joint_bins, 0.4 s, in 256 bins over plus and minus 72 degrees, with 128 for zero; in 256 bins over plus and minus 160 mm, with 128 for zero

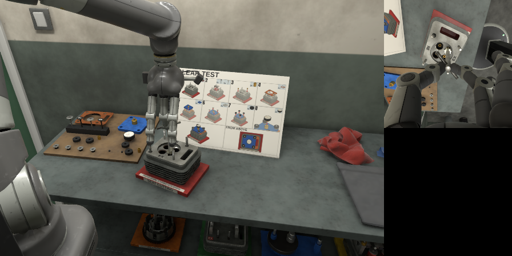R joints -35 30 -84 112 9 80 103, 444 -241 215, -1 0 -100, -99 12 0, 5, tips 0 -16 175, 30 95 177, 0 13 176, -30 99 175. Torso joints 709. Base. Camera -267 -322 622, 86 1 -52, 1 -100 0

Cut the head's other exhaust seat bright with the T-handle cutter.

136 105 149 122 102 128 63 0 128 128 128 128 128 128 128 128 128 128 128 128 128 128 128 128
